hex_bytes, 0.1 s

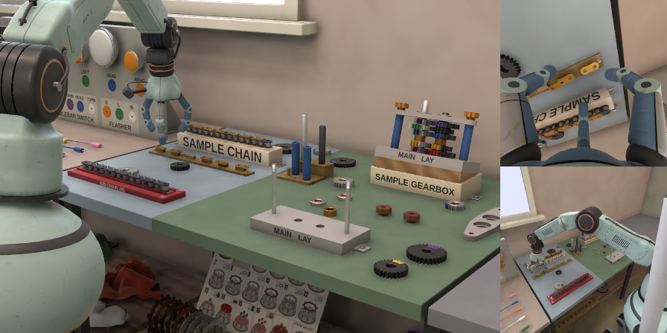R -214 416 1768, 0 99 16, 6 -16 99, 78, tips 0 -54 146, 39 22 145, -37 21 144. Base. Camera 480, 0 28 96, 100 1 0

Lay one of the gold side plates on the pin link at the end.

8278108228657D09BF98E80081F7F97BC7DA7BC83C7E57CC800800800
